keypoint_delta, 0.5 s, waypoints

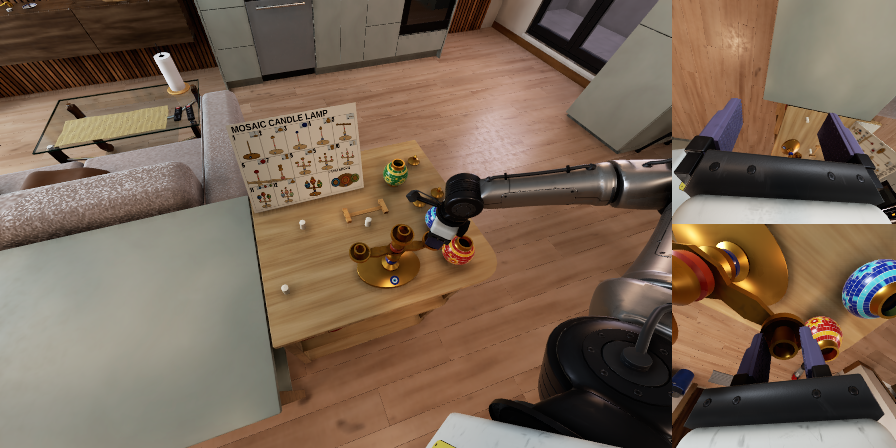R 270 594 341, 0 100 0, 50 0 87, 38. L -405 310 -81, 0 100 0, -35 0 94, 94. Base. Camera 755, 0 84 54, 100 0 0

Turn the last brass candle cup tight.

R500500500518499533480499467 L500500500500500501499500501 B500500500
